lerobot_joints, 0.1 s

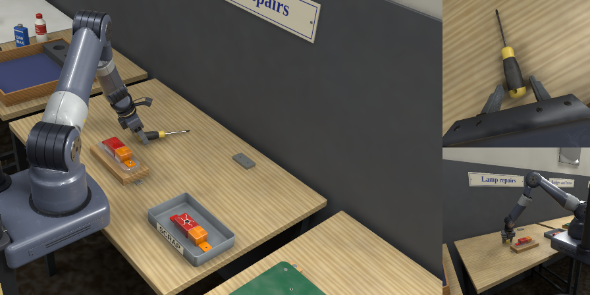R joints -41 64 81 -47 29 -82, 515 292 18, 41 -12 -90, -28 -96 0, 57. Torso joints 589. Base. Camera -383 -1091 1136, 56 60 -57, 76 -64 8
{"j1.pos": -41.2, "j2.pos": 63.7, "j3.pos": 81.1, "j4.pos": -47.3, "j5.pos": 29.2, "j6.pos": -81.8, "grip.pos": 52, "t1.pos": 588.6, "forward.pos": 0.0, "left.pos": 0.0, "turn_left.pos": 0.0}

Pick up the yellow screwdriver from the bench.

{"j1.pos": -41.2, "j2.pos": 63.6, "j3.pos": 81.2, "j4.pos": -47.2, "j5.pos": 29.3, "j6.pos": -81.9, "grip.pos": 15, "t1.pos": 588.5, "forward.pos": -0.2, "left.pos": -0.2, "turn_left.pos": 0.0}
